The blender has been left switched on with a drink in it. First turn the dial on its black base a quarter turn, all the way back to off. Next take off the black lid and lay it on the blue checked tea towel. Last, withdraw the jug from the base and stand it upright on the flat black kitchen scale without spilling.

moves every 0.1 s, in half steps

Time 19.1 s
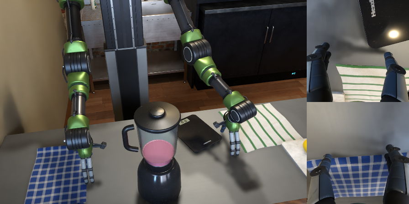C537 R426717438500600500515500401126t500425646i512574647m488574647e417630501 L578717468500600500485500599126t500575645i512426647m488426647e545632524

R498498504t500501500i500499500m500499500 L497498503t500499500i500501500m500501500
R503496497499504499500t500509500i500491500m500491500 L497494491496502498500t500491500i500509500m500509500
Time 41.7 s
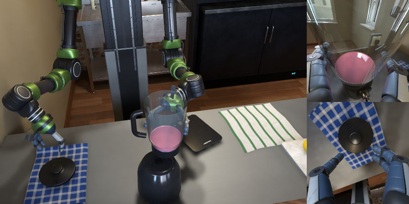C537 R394686437499600500404499528069t500456645i512543647m488543647e397647525 L507653426476515404403500525121t500566646i512427646m488429647e521655560

L566508592499484501500
L563520592499484501500
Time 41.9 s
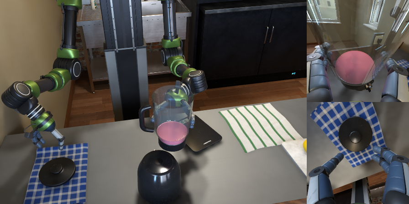C537 R394684438499600500404499528069t500456645i512543647m488543647e397647525 L511654432479515403402500521121t500566646i512427646m488429647e520656569

L560528592499484501500
L559536590499484501500
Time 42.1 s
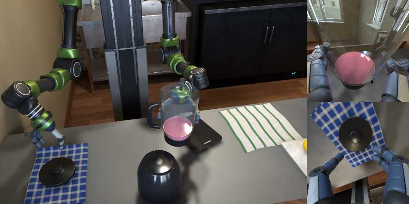C537 R394684437499600501404499528069t500456645i512543647m488543647e397647525 L519657442485515402401500515121t500566646i512427646m488429647e518657577

L557542589497484500500
L555548589497484500500
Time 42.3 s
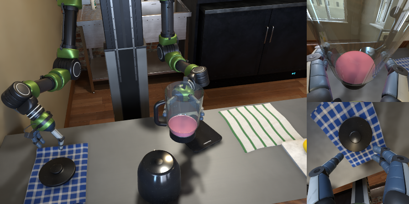C537 R394684437499600501404499528069t500456645i512543647m488543647e397647524 L524661450490515402401500511121t500566646i512427646m488429647e516657584

L553550588499484501500
L550552587500484500500
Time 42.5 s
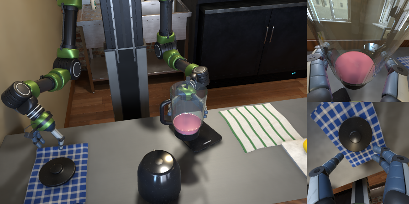C537 R394684438499600501404499528069t500456645i512543647m488543647e397647524 L528664456493514401400500507121t500566646i512427646m488429647e512657591

L549552586500482500500i500516505m500527505
L546550583500482500500
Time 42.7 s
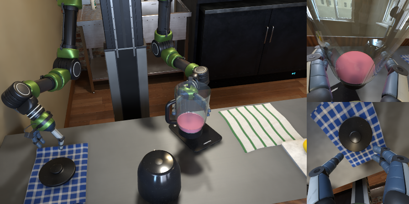C537 R394684437499600501404499528069t500456645i512543647m488543647e397647524 L533670466499515401400500501121t500566646i512427646m488429647e509656596

L542548579499484501500
L538544572497484500500
